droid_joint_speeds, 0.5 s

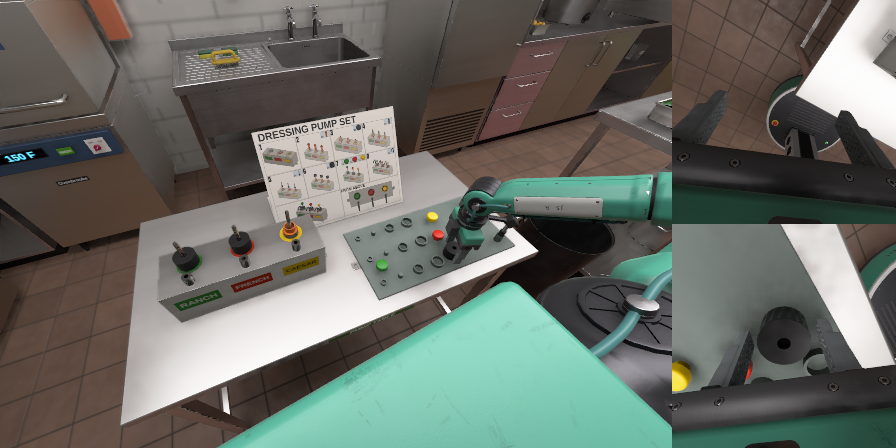R joints 66 93 -98 112 -102 60 -39, 375 -547 22, 1 0 -100, -88 47 -1, 64. L joints 95 78 -84 122 97 -98 60, 449 391 276, 0 0 -100, 26 -97 0, 110. Torso joints 666. Base. Head -27 48. Camera 123 -36 647, 59 -30 -75, -46 -89 0

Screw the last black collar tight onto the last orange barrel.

[0.01, 0.02, 0.02, 0.01, 0.01, 0.03, -0.01, 0.64, 0.00, 0.00, 0.00, 0.00, 0.00, 0.00, 0.00, 0.00, 0.000, 0.000, 0.000, 0.000, 0.00, 0.00]
